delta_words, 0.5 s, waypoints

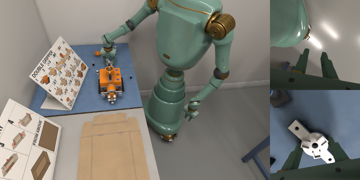R -178 819 1104, 0 100 0, 100 0 -7, 61. L 480 1155 815, 0 100 0, 63 0 -78, 30. Base. Camera 1638, 2 71 70, 100 -3 0

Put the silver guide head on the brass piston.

R up 84 near 2 ccw 24 close 10 L right 0 B500500500
